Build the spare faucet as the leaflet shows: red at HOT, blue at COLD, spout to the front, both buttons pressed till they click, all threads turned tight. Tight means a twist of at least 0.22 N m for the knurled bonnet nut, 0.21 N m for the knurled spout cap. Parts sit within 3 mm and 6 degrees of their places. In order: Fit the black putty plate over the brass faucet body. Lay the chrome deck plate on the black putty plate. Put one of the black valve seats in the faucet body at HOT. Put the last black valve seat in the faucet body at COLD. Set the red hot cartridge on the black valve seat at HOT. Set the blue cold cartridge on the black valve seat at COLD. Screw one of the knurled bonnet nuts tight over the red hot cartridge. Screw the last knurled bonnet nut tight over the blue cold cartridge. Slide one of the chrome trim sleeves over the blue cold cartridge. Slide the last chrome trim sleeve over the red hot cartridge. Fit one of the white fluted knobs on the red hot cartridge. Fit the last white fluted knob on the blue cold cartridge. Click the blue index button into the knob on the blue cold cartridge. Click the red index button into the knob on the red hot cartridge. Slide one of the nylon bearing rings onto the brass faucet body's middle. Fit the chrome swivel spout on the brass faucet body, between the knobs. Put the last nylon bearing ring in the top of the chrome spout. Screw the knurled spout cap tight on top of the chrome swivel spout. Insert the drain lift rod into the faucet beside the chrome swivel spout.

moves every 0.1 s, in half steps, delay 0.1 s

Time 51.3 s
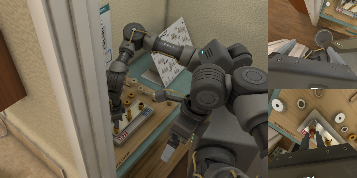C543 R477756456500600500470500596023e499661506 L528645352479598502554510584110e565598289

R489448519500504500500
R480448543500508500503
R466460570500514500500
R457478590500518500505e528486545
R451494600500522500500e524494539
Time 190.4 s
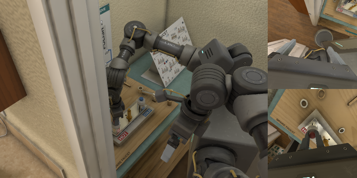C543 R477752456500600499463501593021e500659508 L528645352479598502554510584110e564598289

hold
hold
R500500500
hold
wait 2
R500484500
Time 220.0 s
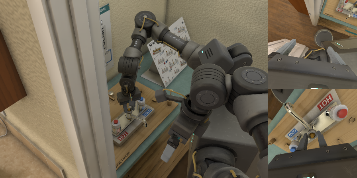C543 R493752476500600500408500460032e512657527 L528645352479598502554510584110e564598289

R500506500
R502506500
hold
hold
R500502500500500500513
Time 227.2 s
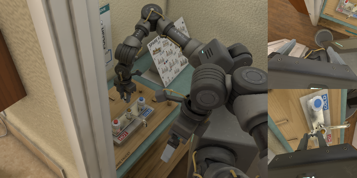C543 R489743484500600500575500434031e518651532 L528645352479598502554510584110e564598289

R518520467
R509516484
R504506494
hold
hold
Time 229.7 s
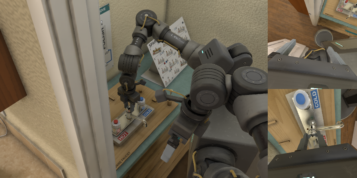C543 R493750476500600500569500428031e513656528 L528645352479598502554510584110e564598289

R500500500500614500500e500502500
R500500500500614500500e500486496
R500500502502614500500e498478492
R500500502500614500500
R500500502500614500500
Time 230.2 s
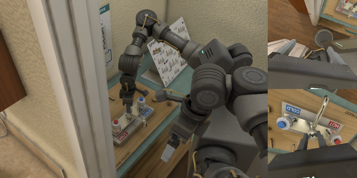C543 R493750476500600500479500402031e513655528 L528645352479598502554510584110e564598289

R500500502500614500500e498502496
R500500502500614500500
R500500502500614500500
R500500502500614500500
R500500502500614500500e500502500
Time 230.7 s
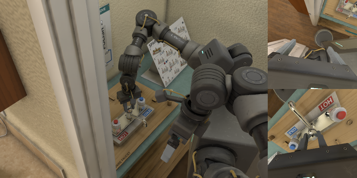C543 R493750476500600500407500463031e513656528 L528646352479598502554510584110e564598289

R500500502500614500500
R502500502500616500500
R502500502500616500500e500492498
R502500502500614500500e500480496
R502500502500614500500
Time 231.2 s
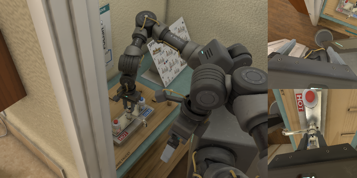C543 R493750476500600500418500557031e513657528 L528645352479598502554510584110e565598289

R502500502500614498500e500498500
R502500502500608500500
R502500502500570500500
R502500502500530500500
hold
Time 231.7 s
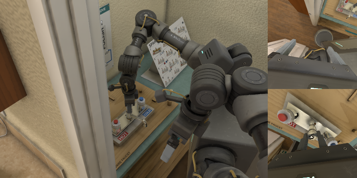C543 R493750476500600500491500600031e513656527 L528646352479598502554510584110e564598289

hold
R502500502500500500510
R502500502500500500509
hold
hold
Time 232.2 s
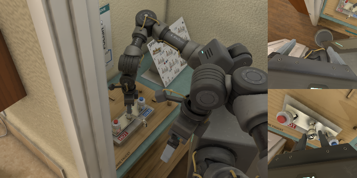C543 R493750476500600500494500600041e513656528 L528646352479598502554510584110e564598289

R500500498500492500500
R500500498500454500500
R500500498500412500500e500492498
R500500500500386500500
R500498500500382500500
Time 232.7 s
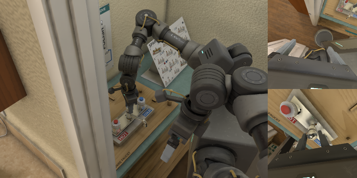C543 R493750476500600500456500590040e513655527 L528646352479598502554510584110e564598289

R500500500500380500500e500492496
R500500500500380500500
R500500500500380500500
R500498500500382500500e500490496
R500500500500380500500
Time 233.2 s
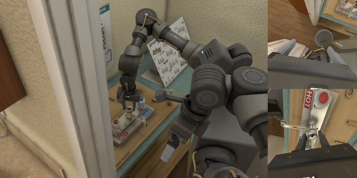C543 R493750476500600500400500509040e513654527 L528646352479598502554510584110e564598289

R500500500500380500500
R500500500500380500500
R500500500500382500500e500492498
R500500500500380502500
R500500500500382502500
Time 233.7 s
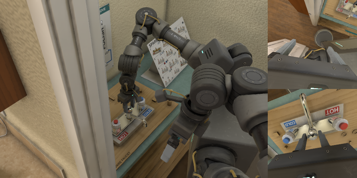C543 R493750476500600500441500419040e513652526 L528646352479598502554510584110e564598289

R500498500500380500500e500492496
R500498500500382500500
R500500500500380500500
R500500500500380500500e498492494
R500500500500382500500
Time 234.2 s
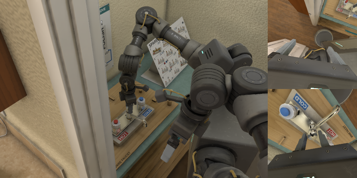C543 R493750476500600500540500408040e513651526 L528645352479598502554510584110e565598289

R500500500500382502500
R500500500500380500500e500494498
R500500500500380500500
R500498500500380500500e500488494
R500500500500380500500
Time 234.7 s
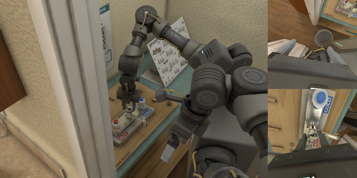C543 R493750476500600500599500486040e513649524 L528646352479598502554510584110e564598289

R500500500500380500500
R502500500500380500500e500494498
R502500500500382500500
R500500500500390500500
R500500500500426500500
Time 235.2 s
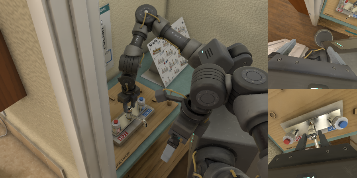C543 R493750476500600500563500578040e513647524 L528645352479598502554510584110e564598289

hold
R500500500500494500500
R500500500500500500485
hold
hold
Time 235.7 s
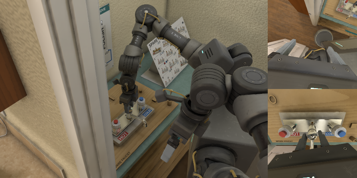C543 R493750476500600500544500590039e513647524 L528645352479598502554510584110e564598289

hold
R500500502500508500500e500494496
R500500500500546500500e500496498
R500500500500588500500
R500500500500614500490
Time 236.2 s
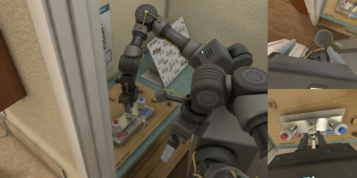C543 R493750476500600500560500580031e513647523 L528646352479598502554510584110e564598289

R500500502500620500500e500506504
R500500502500620500500
R500500502500620500500
R500500502500620500500e502506504
R500500502500620500500
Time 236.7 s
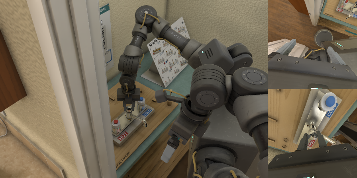C543 R493750476500600500600500490031e513649524 L528646352479598502554510584110e564598289

R500500502500620500500
R500500502500620500500e500504502
R500500502500618500500
R502500502500620500500
R502500500500620500500
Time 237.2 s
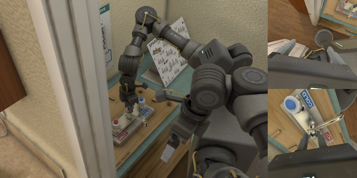C543 R493750476500600500543500410031e513650525 L528646352479598502554510584110e564598289

R502500500500618500500e500504502
R502500500500620500500
R502500500500620500500
R502500500500620500500e500504502
R502500500500618500500
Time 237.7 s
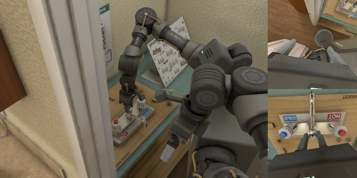C543 R493750476500600500445500417031e513652526 L528646352479598502554510584110e564598289

R500500500500620500500
R500500500500620500500e500508504
R500500500500620500500
R500500500500618500500e500502502
R500500500500620500500
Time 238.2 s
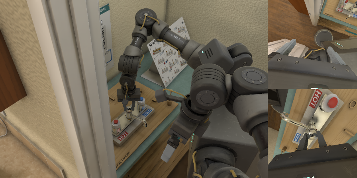C543 R493750476500600500400500504031e513654526 L528645352479598502554510584110e564598289

R500500500500620500500
R500500500500620500500e502506506
R500500500500618500500
R500500500500620500500
R500500500500612500500e502504506
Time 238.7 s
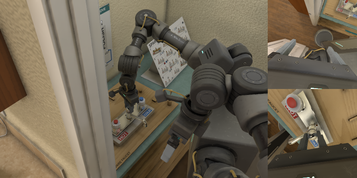C543 R493750476500600500452500588031e513655527 L528646352479598502554510583110e564598289

R500500500500574500500
R500500500500532500500
hold
hold
R500500502500500500510
R500500502500500500509
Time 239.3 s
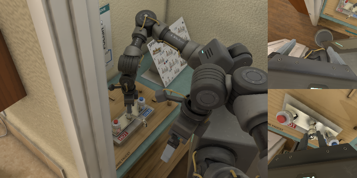C543 R493750476500600500494500600031e513656527 L528646352479598502554510584110e564598289

hold
R500500500
R500500500500492500500
R500498498500454500500
R500498500500412500500e500492498
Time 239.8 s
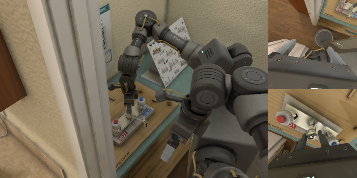C543 R493750476500600500492500600040e513656527 L528645352479598502554510584110e564598289

R500500500500386500500
R500500500500380500500
R500500498500380500500e500492498
R500500500500380500500
R502500500500380500500
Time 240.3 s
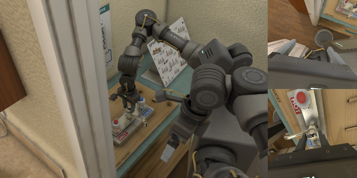C543 R493750476500600500417500556040e513655527 L528646352479598502554510584110e564598289

R500500500500382500500e500490498
R500500500500380500500
R500500500500382500500
R500500500500380500500
R500500500500380500500e502490502
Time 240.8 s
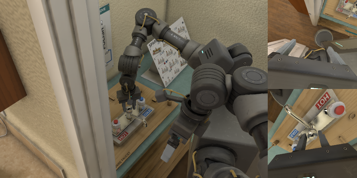C543 R493750476500600500409500458040e513653526 L528646352479598502554510584110e564598289

R500500500500380500500
R500500500500380500500
R500498500500380500500e502492500
R500498500498380500500
R500500500500382500500
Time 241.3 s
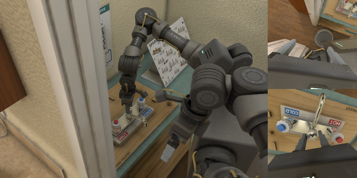C543 R493750476500600500489500401040e513652526 L528646352479598502554510584110e564598289

R500500500500382500500e500492498
R500500500500382500500
R500500500500380500500
R502500500500380500500e500492496
R502500500500380500500
